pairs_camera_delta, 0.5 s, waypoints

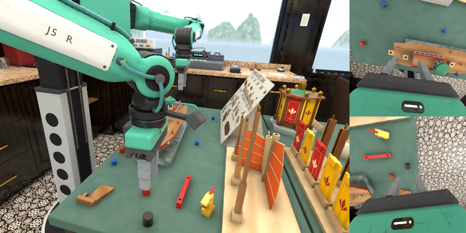R -53 122 412, -4 93 36, -21 35 -91, 39. L 33 -141 913, -3 93 36, -23 35 -91, 59. Base. Camera 1200, 4 -93 -36

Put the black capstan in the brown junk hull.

R: position x=-5 y=+112 z=+44 rotation rx=-0.2 ry=+0.0 rz=+0.1 | L: position x=+1 y=+0 z=+0 rotation rx=+0.1 ry=+0.0 rz=+0.0 | base forward=+0 left=+0 turn_left=+0.0
